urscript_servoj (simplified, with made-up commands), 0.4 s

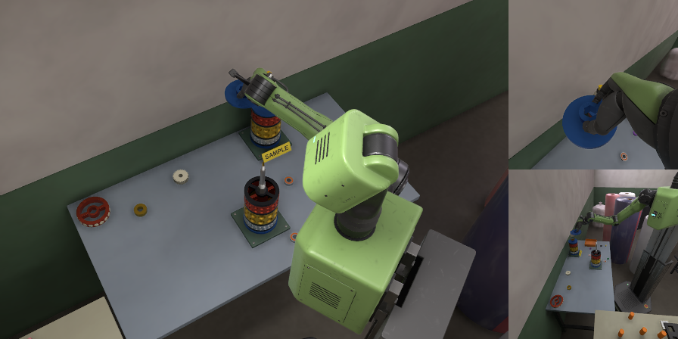R joints 17 39 95 -83 100, 562 -497 424, 53 -2 -85, -2 -100 1, 24, tips 15 20 124, 15 72 125, 6 45 63, -10 43 56. Torso joints 923. Base. Camera -21 472 1590, 29 -51 -81, -86 -51 2
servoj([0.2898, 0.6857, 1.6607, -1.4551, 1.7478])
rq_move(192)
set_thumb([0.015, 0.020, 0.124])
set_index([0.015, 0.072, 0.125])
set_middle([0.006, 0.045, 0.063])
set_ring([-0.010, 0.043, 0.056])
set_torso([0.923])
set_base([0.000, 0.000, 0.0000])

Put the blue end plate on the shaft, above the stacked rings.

servoj([0.0061, 0.7183, 2.0069, -1.4939, 1.8485])
rq_move(232)
set_thumb([0.017, 0.041, 0.119])
set_index([0.018, 0.051, 0.120])
set_base([0.000, 0.000, -0.0002])
